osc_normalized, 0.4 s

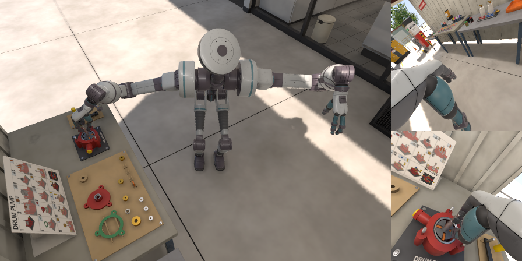R 387 -805 104, 7 -5 -100, 36 -93 7, 4, tips 21 40 153, 24 75 155, 9 54 86. L 508 568 259, 0 0 -100, -100 0 0, 119, tips 21 14 152, 30 -130 154, 6 -130 154. Base. Camera 1401 -158 1230, -66 1 -75, 2 100 0

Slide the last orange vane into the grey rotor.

[0.008, 0.011, 0.107, 0.000, 0.000, 0.000, 0.93, -0.001, -0.007, 0.000, 0.003, 0.006, 0.000, 0.000, -0.005, 0.022, 0.000, 0.000, 0.000, 0.000, 0.000, 0.000, -1.00, 0.000, 0.000, 0.000, 0.000, 0.000, 0.000, 0.000, 0.000, 0.000, 0.000, 0.000, 0.000]
